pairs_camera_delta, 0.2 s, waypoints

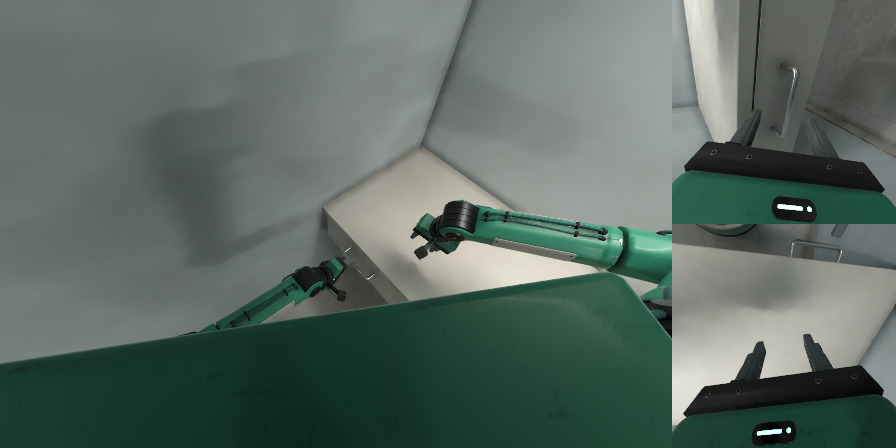R 265 54 752, -4 29 96, -79 -59 15, 56. L 40 160 894, 60 -5 80, -51 75 43, 67. Base. Camera 1610, 0 -53 -85

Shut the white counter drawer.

R: position x=+0 y=+0 z=+0 rotation rx=+0.0 ry=+0.1 rz=+0.0 | L: position x=-26 y=+3 z=-34 rotation rx=+0.4 ry=+0.0 rz=+0.0 grip=+3 | base forward=+0 left=+0 turn_left=+0.0
